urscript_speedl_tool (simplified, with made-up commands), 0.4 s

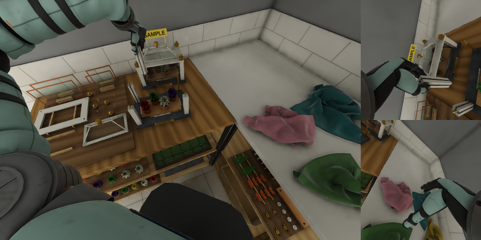R 400 206 145, 0 100 0, 14 0 99, 81, tips 13 -10 103, 18 89 104, 3 90 105. L -176 235 482, -30 95 8, -26 0 -97, 17, tips 13 -24 104, 20 -54 106, 6 -53 105. Base. Head 20 47. Camera 493, -5 83 55, 100 6 0

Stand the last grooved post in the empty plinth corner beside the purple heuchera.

right: speedl(in_tool([0.000, 0.000, 0.000, 0.00, 0.00, 0.00]), a=5)
right: rq_move(0)
right: set_thumb([0.000, 0.000, 0.000])
right: set_index([0.000, 0.000, 0.000])
right: set_middle([0.000, 0.000, 0.000])
left: speedl(in_tool([0.081, -0.034, -0.040, 0.22, 0.00, 0.69]), a=5)
left: rq_move(250)
left: set_thumb([0.000, 0.000, 0.000])
left: set_index([0.000, 0.000, 0.000])
left: set_middle([0.000, 0.000, 0.000])
set_base([0.000, 0.000, 0.000])
set_head([0.00, 0.00])
